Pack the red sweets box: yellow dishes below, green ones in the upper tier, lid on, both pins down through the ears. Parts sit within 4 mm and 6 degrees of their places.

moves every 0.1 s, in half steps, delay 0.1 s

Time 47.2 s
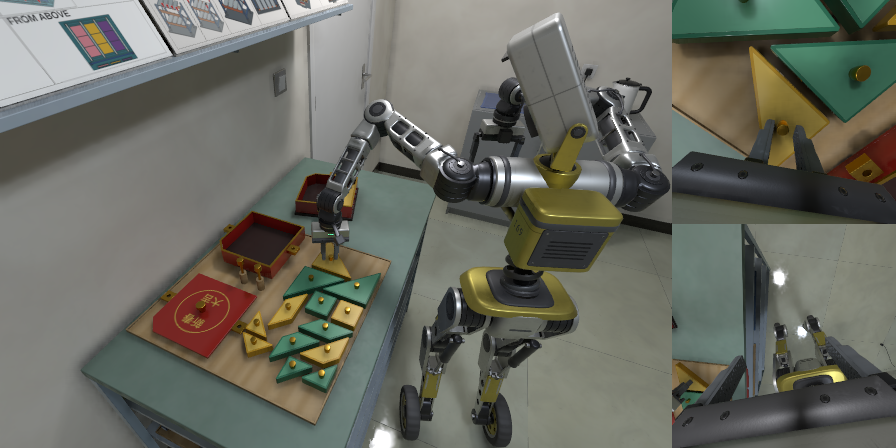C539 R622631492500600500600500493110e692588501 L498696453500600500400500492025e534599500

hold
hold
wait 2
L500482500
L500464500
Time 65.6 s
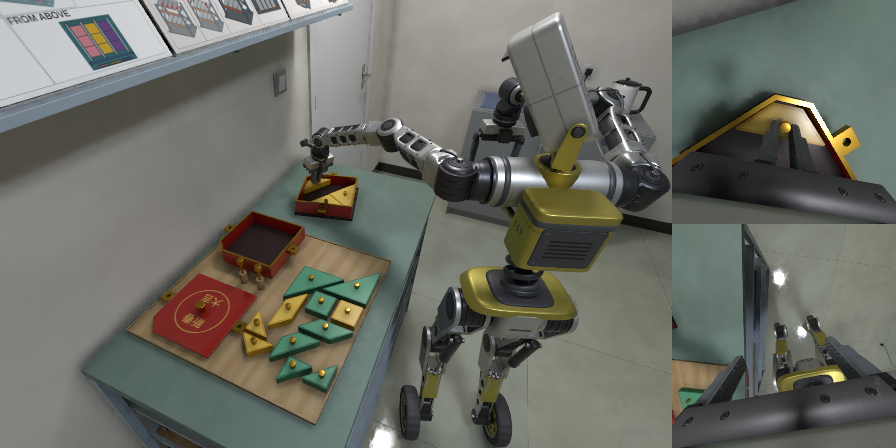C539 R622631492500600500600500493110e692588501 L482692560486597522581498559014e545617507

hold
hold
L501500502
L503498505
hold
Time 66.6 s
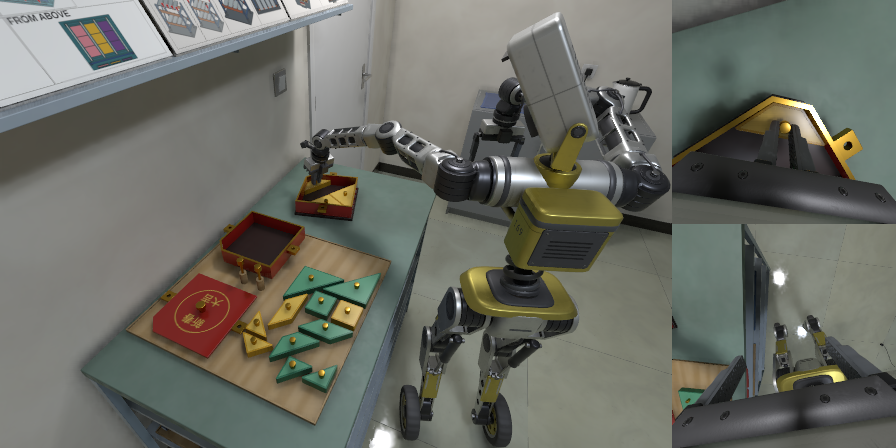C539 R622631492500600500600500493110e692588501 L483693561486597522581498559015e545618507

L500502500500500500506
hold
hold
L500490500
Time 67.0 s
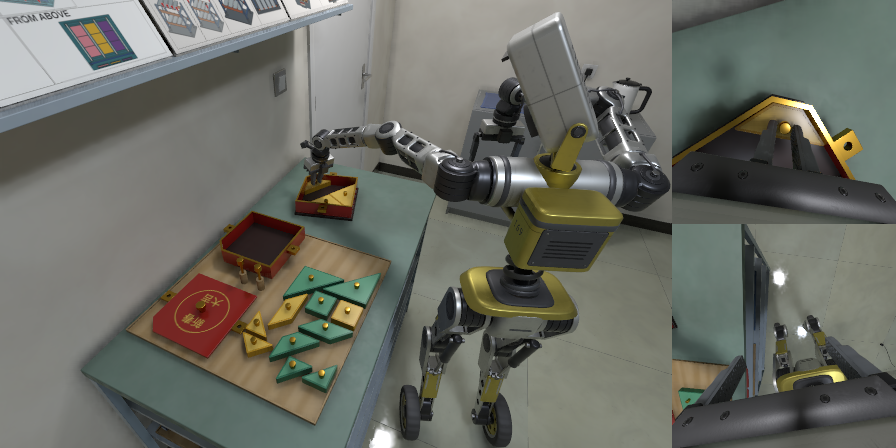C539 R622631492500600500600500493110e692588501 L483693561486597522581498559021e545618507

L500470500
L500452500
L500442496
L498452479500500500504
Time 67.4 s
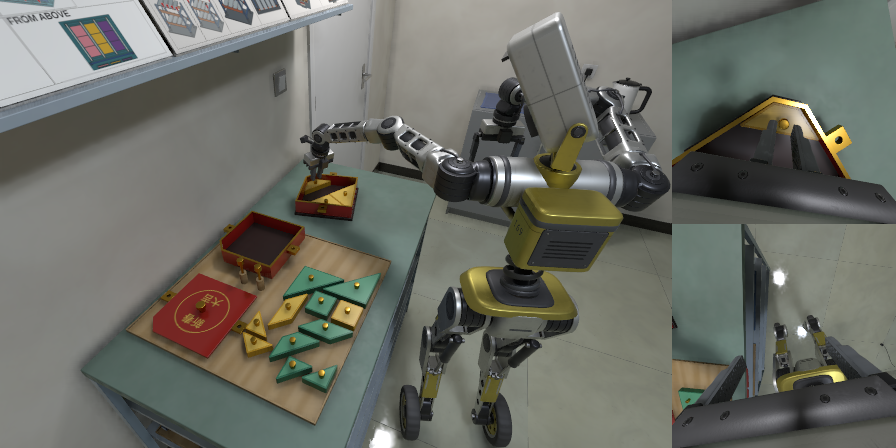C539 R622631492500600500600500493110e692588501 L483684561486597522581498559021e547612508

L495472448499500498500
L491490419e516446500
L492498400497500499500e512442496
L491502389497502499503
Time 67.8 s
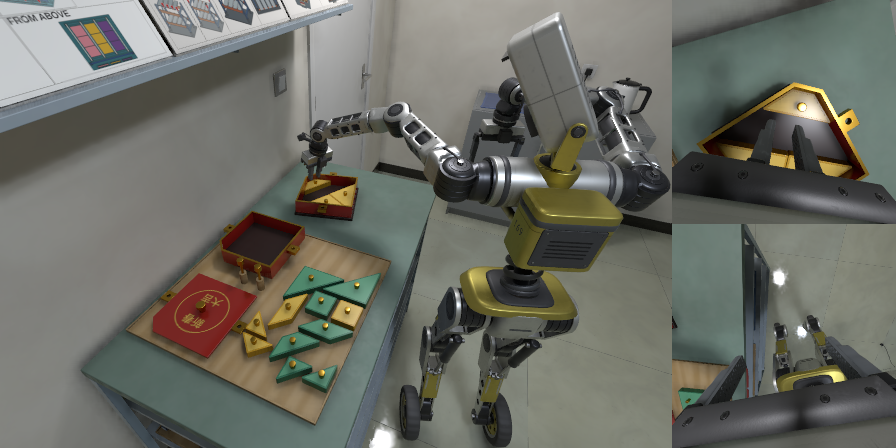C539 R622631492500600500600500493110e692588501 L481681545487597522581498559025e550601508

L490502388497502499500
L489502386497500499500
L489500386
L491500385497500499500
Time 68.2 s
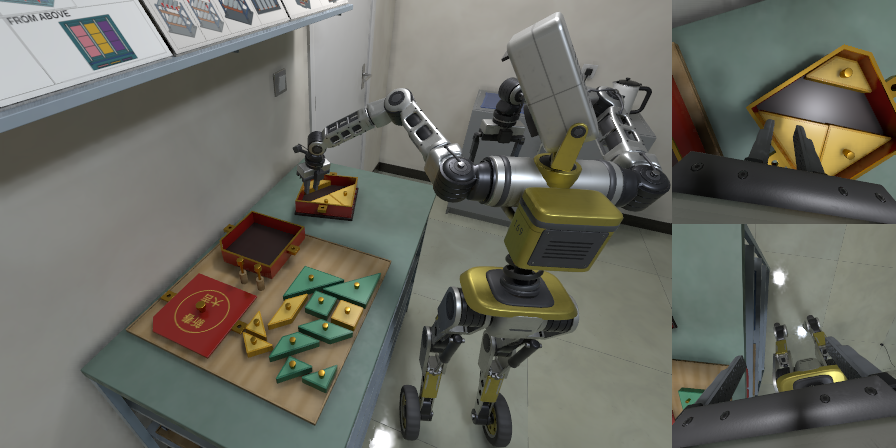C539 R622631492500600500600500493110e692588501 L479681521488597521581498558028e548591505

L489500386495500498500
L489500386
L489500386
L490500388497500499500
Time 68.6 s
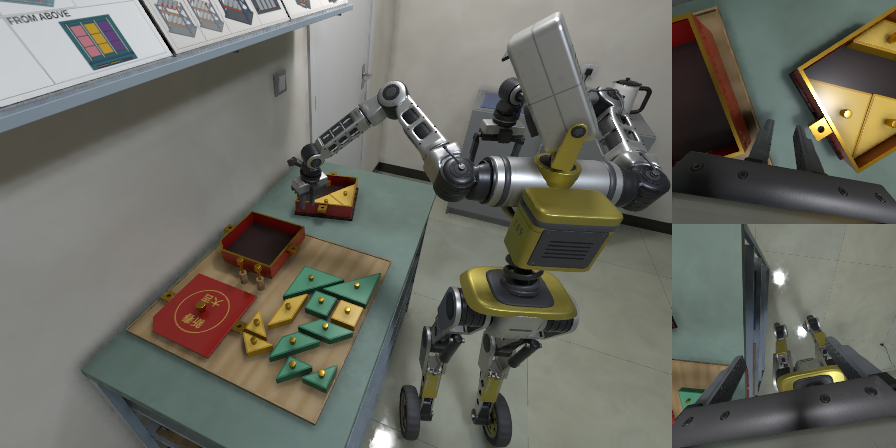C539 R622631492500600500600500493110e692588501 L477681497488598519581499558028e541585499

L490500388
L490502388497502499500
L489502386
L489500386497500499500
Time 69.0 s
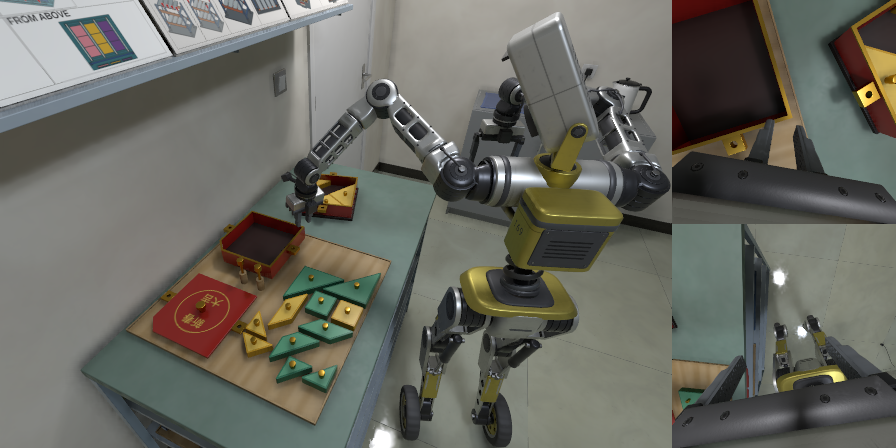C539 R622631492500600500600500493110e692588501 L475681472489598517582499558028e531583490

L490500388496500497500
L490500388
L489500386497500499500
L489500386
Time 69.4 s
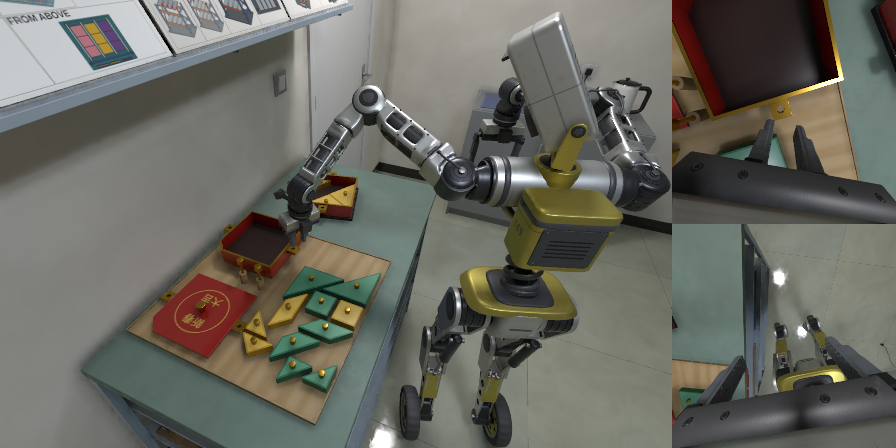C539 R622631492500600500600500493110e692588501 L472681448490598516582499558028e520585480

L490500388497500499500
L490502388
L489502386497500499500
L489500390
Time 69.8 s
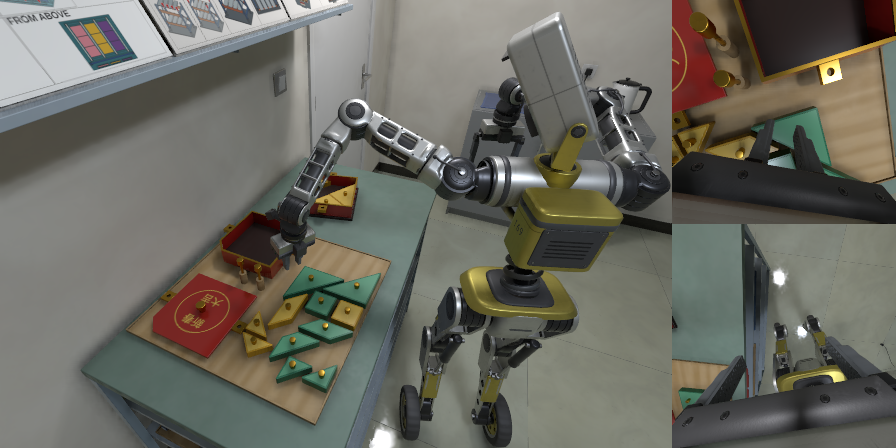C539 R622631492500600500600500493110e692588501 L470681424491599514582499558028e510592468

L492500400497502499500
L493500420
L494500446498500501500
L497500472
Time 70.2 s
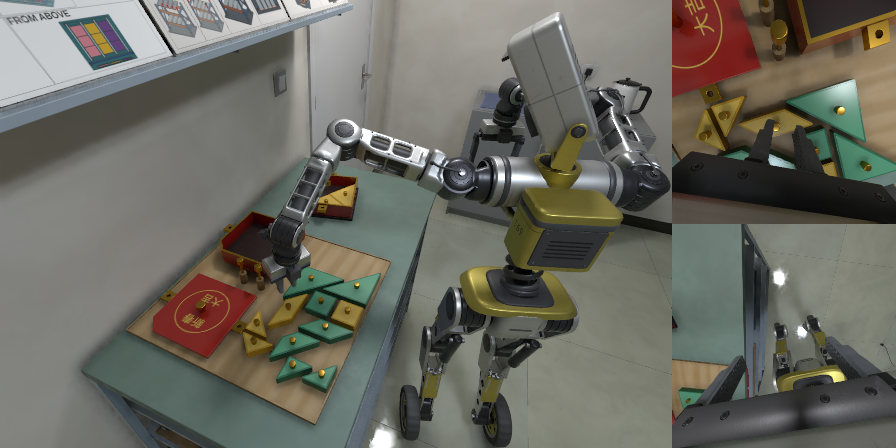C539 R622631492500600500600500493110e692588501 L469681406491599513582499557028e505599458

L499500489
hold
hold
hold
L504510498
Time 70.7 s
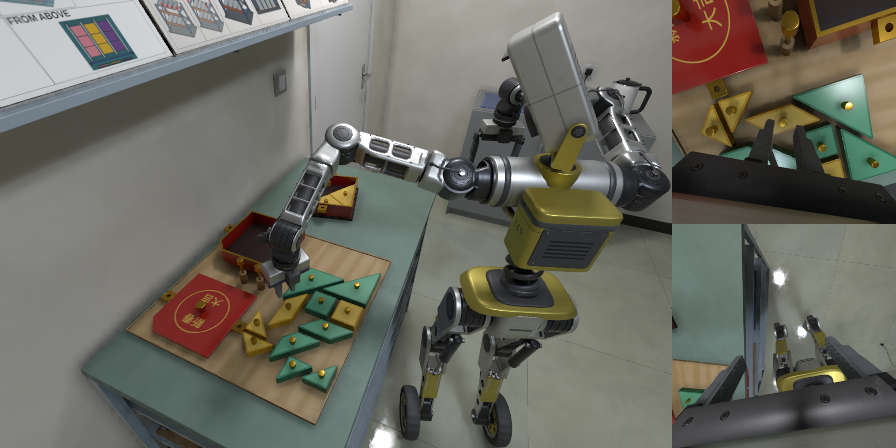C539 R622631492500600500600500493110e692588501 L468681405491599513582500557028e504600457

L507522496
L510534493500498500500
L510536493
L508534494
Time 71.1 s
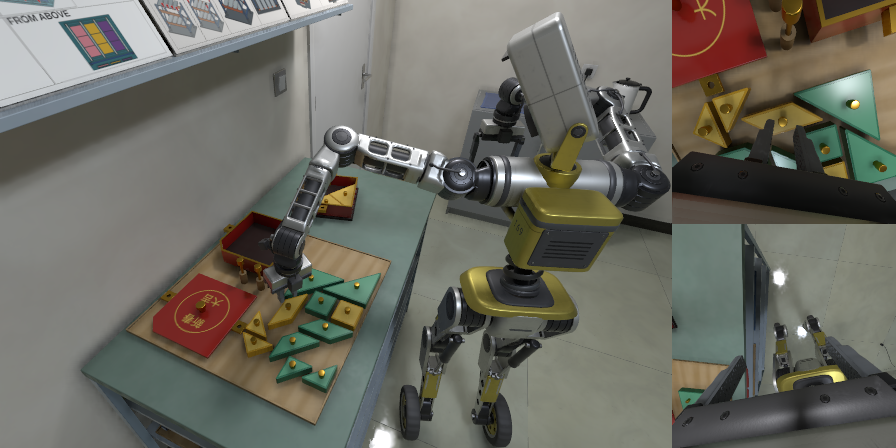C539 R622631492500600500600500493110e692588501 L470687404491599513582500558028e503602455

L504530498
L500528500
L498528501
L500526500
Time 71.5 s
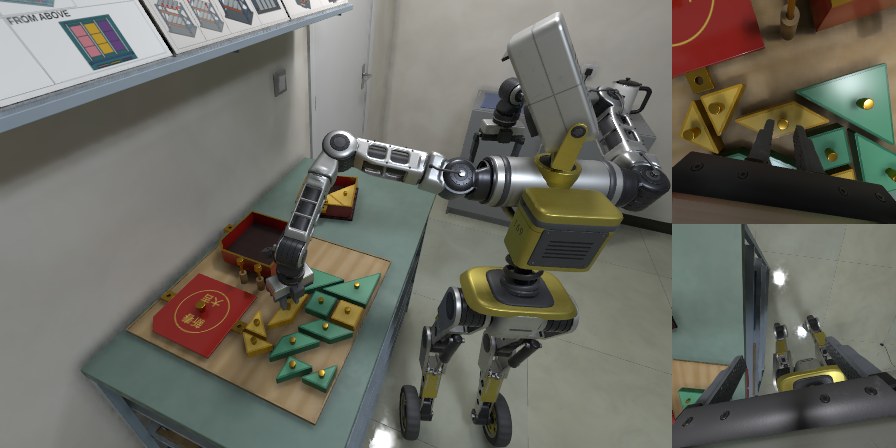C539 R622631492500600500600500493110e692588501 L471693403491599513582500558028e503604453

L500518500
L500510500
hold
hold
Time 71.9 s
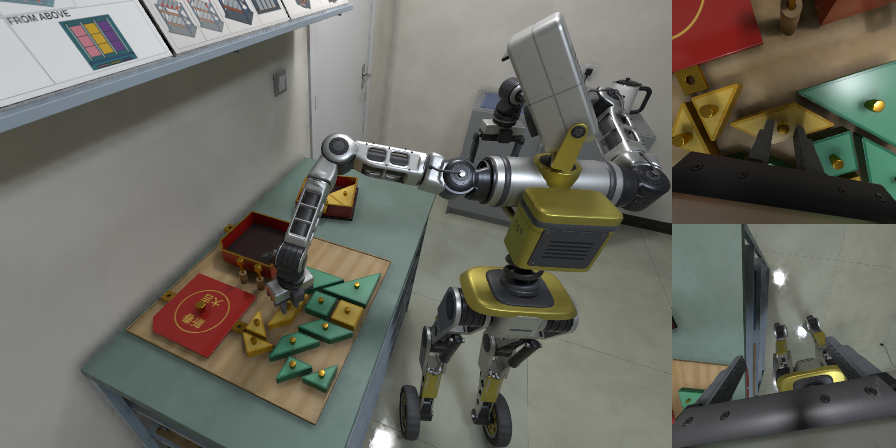C539 R622631492500600500600500493110e692588501 L470696403491599513582500558028e502605452

L500500500500500500472
hold
hold
hold
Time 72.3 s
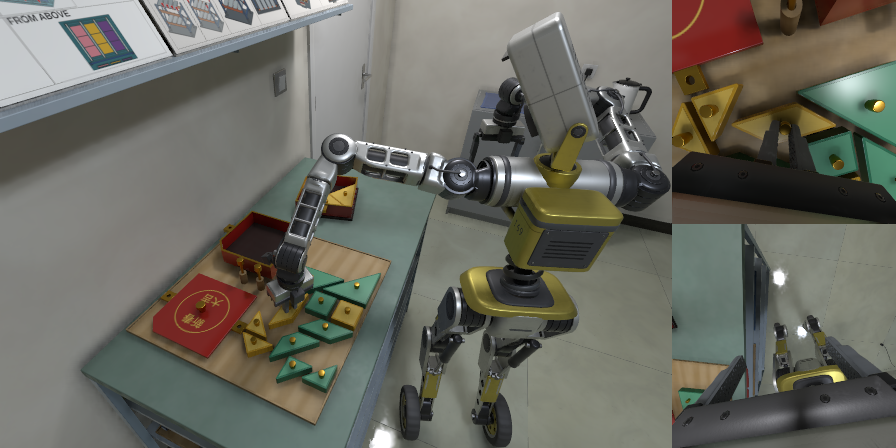C539 R622631492500600500600500493110e692588501 L470696403491599513582500558015e502605452

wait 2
L500482500
L500464500
L500448500
L500442504
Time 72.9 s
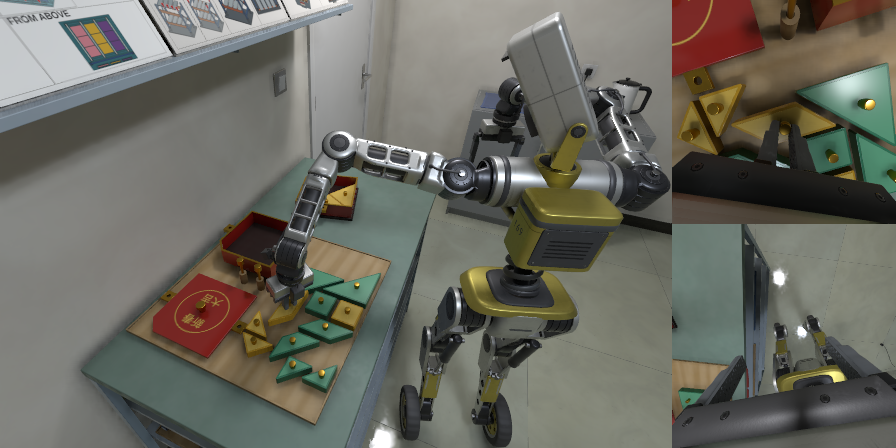C539 R622631492500600500600500493110e692588501 L470690403491599513582500558015e503602455

L501446522
L502456546500498500500
L504468575500496500500
L504480597500494500500
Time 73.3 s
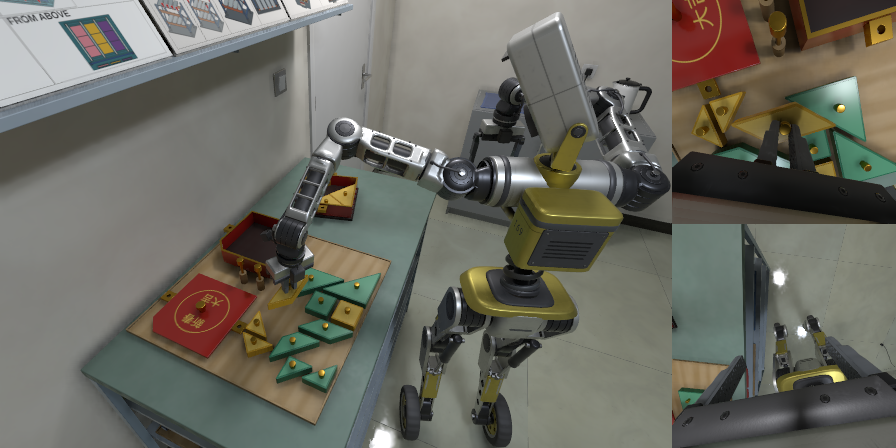C539 R622631492500600500600500493110e692588501 L471680413490599513581501559015e507595463

L506488608499494498500
L505494611500494500500
L505498611502494499500
L505500611502494499500
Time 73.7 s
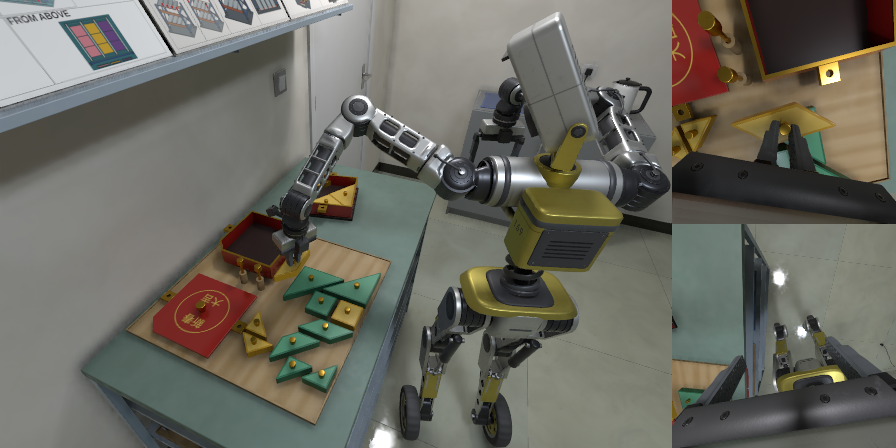C539 R622631492500600500600500493110e692588501 L472679436490599512578500563015e517586477

L505500611500494500500
L504500609500494500500
L504498609500494500500
L505498611502494499500
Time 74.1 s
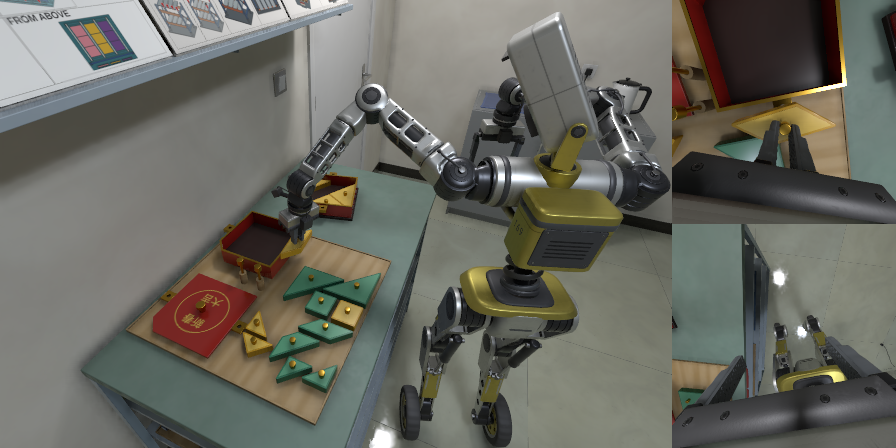C539 R622631492500600500600500493110e692588501 L473679460489599511575500566015e528584488

L505500611502494499500
L507500610500494500500
L505498611500494500500
L505498611500494500500
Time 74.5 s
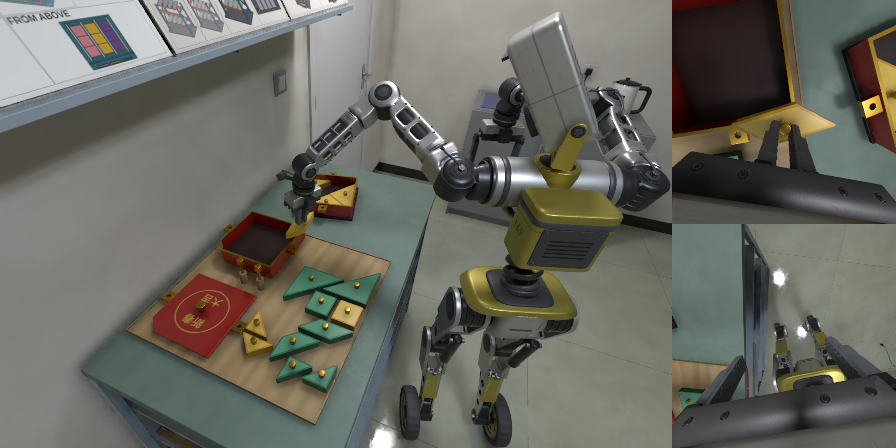C539 R622631492500600500600500493110e692588501 L474679483489599511572500570015e538586497

L504500609502494499500
L505500611503494501500
L507500610501492502500
L507498610500492500500
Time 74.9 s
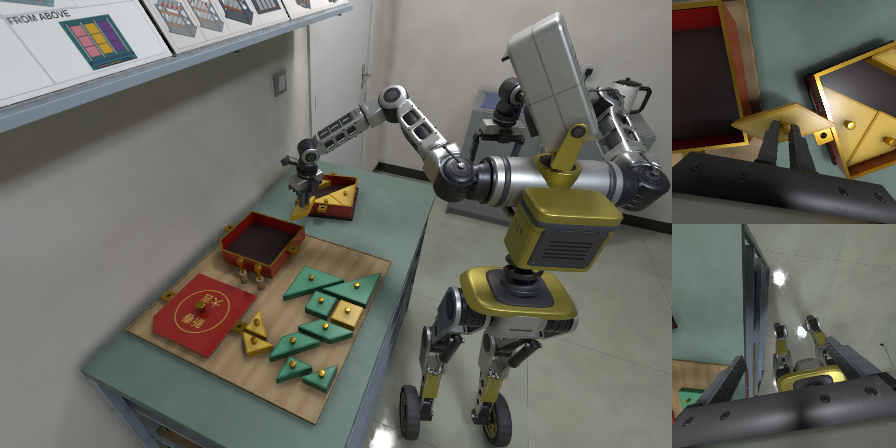C539 R622631492500600500600500493110e692588501 L475679507488599511568500573015e546591504

L504498609500494500500
L503500607500494500500
L505500599502494499500
L506500588503496501500
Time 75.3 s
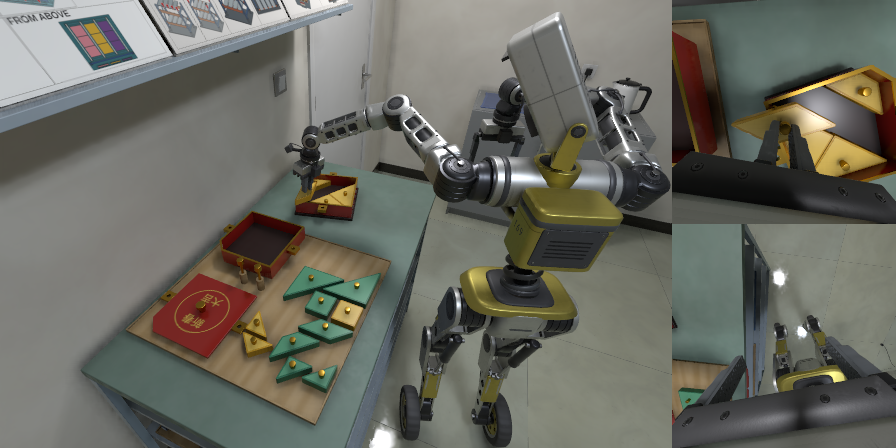C539 R622631492500600500600500493110e692588501 L476679530488599510565500576015e548600507

L503498562503496501500
L501498536
L500498516
L498500505500500500500
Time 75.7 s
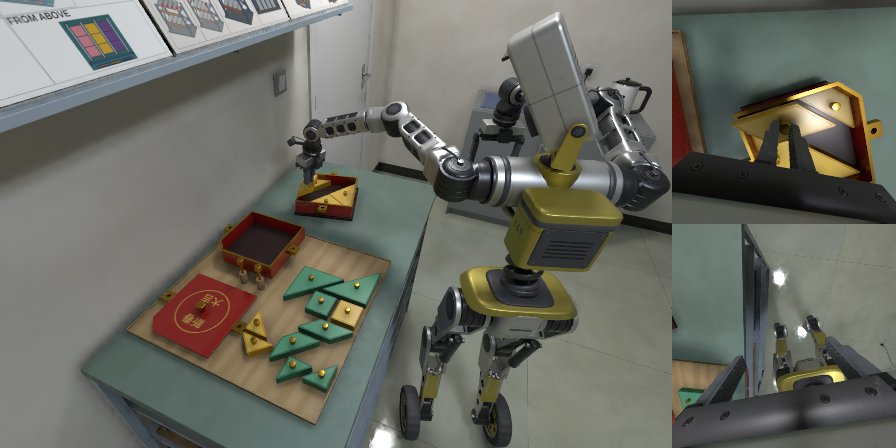C539 R622631492500600500600500493110e692588501 L477679539488599510564500577015e548604508

hold
hold
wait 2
L503506496500498500500
L504516495
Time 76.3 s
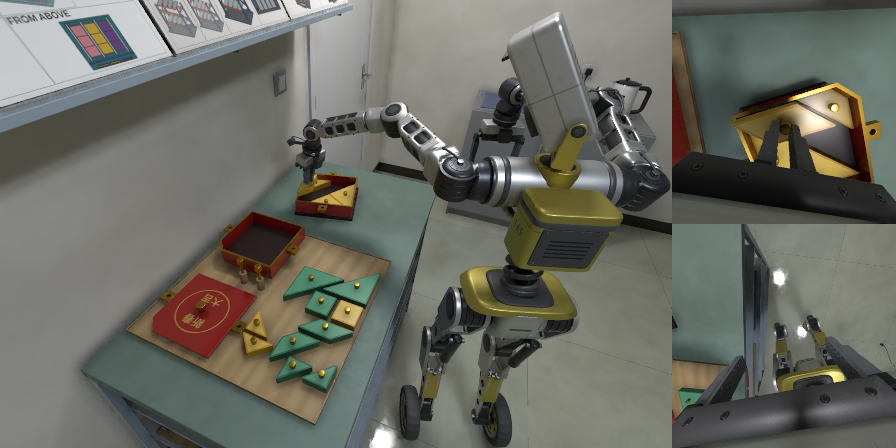C539 R622631492500600500600500493110e692588501 L476679539488599510564500577015e547604508

L504524498
L502528499
L500534500
L500540500
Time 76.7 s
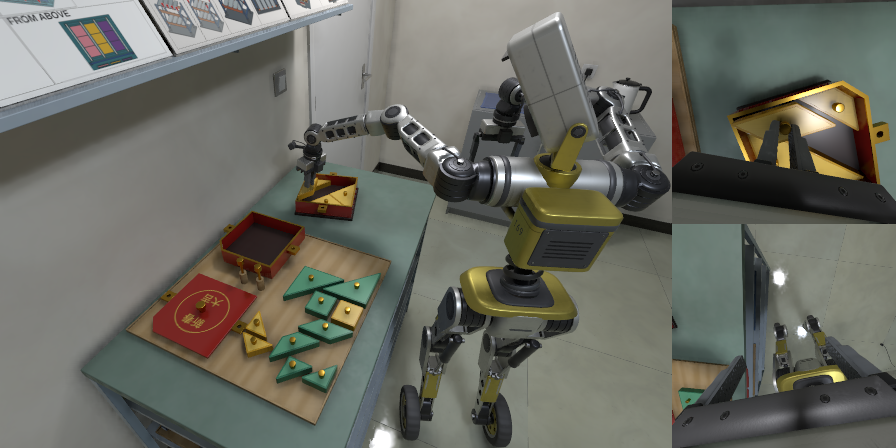C539 R622631492500600500600500493110e692588501 L477684538488599510563500578015e547607508

L498538501
L496532502
L498524501
L500518500
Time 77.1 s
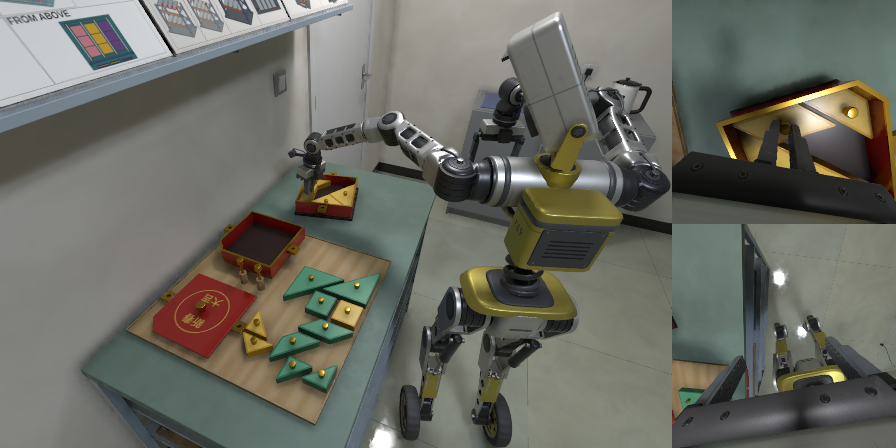C539 R622631492500600500600500493110e692588501 L477692539488599510563500578015e546612508

L499510498
hold
L500502500
hold
L500502500500500500510
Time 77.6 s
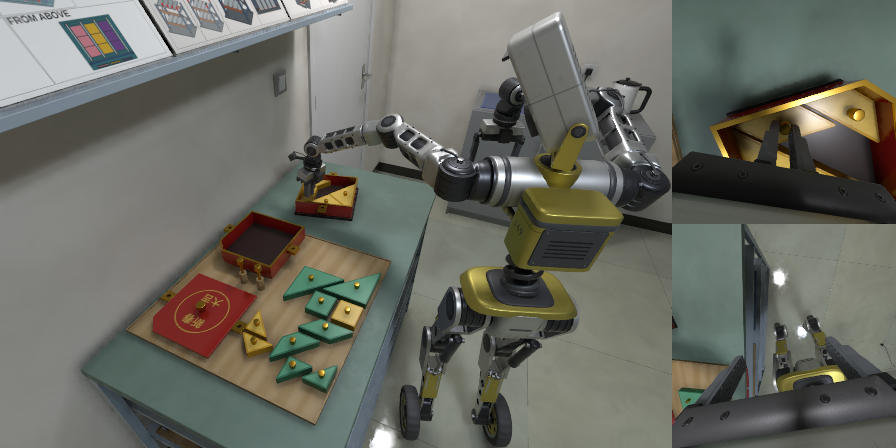C539 R622631492500600500600500493110e692588501 L477693539488599510563500578015e545613507

L500502500500500500506
hold
hold
L500496500
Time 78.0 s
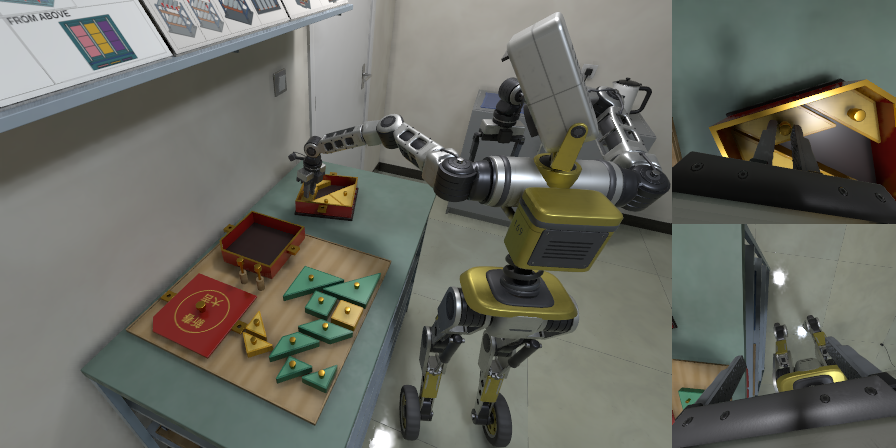C539 R622631492500600500600500493110e692588501 L477694539488599510563500578021e545613507

L500484500
L500468500
L500456500
L500456496500498500500
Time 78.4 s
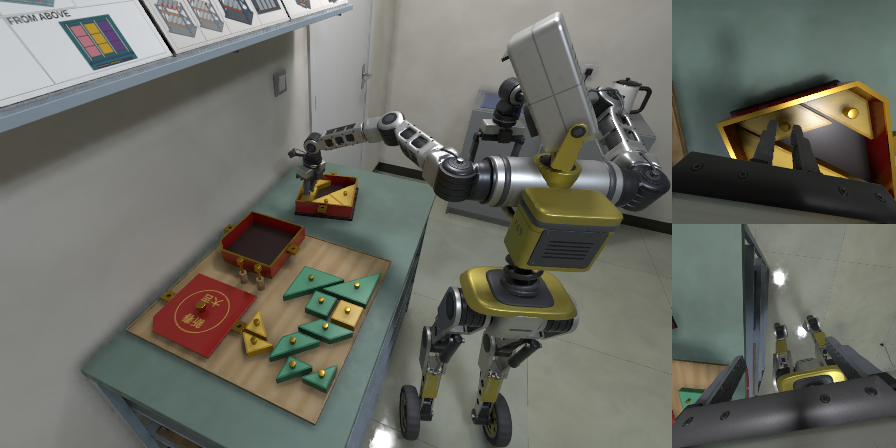C539 R622631492500600500600500493110e692588501 L477688539488599510563500578021e546609508

L494462476499496498500
L491472453499492498504
L484484423499486498500
L481494401499482498503
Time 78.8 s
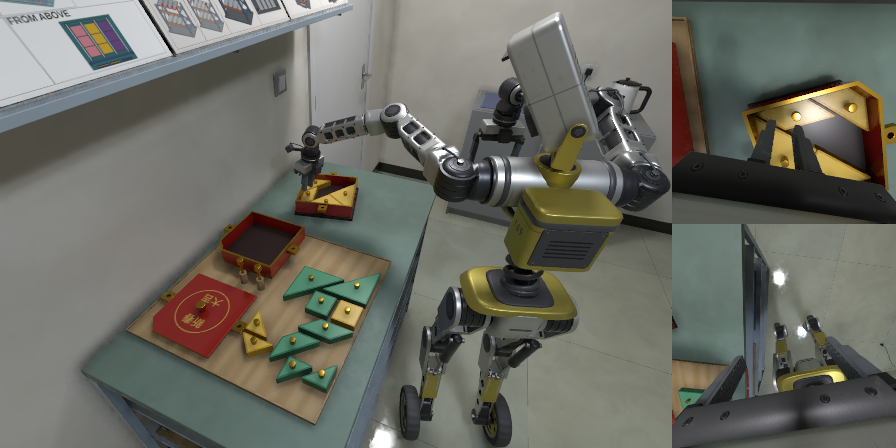C539 R622631492500600500600500493110e692588501 L475681529488599509558500581025e547603507

L480498390498482496500
L479500389496482497500
L477500390496480497500
L477502390498480496500
